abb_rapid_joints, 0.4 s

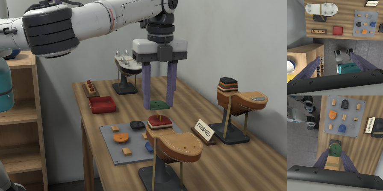R joints 115 70 -106 93 -81 96 -57, 450 -427 213, 1 1 -100, 98 -18 0, 52. L joints 153 35 -111 99 141 -101 59, 336 161 430, 0 0 -100, 0 -100 0, 128. Torso joints 348. Camera 29 -1131 531, 44 83 -34, 88 -47 2
T_ROB_R: MoveAbsJ [115.1,69.7,-106.4,93.0,-80.7,96.3,-56.7], vmax, fine, tool0;
T_ROB_R: g_MoveTo 51.9;
T_ROB_L: MoveAbsJ [152.8,35.3,-111.3,99.4,141.4,-100.9,59.3], vmax, fine, tool0;
T_ROB_L: g_MoveTo 128.0;
Set_torso [348.4];

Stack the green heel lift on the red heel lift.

T_ROB_R: MoveAbsJ [113.9,71.0,-106.7,92.2,-82.1,95.2,-58.8], vmax, fine, tool0;
T_ROB_R: g_MoveTo 43.7;
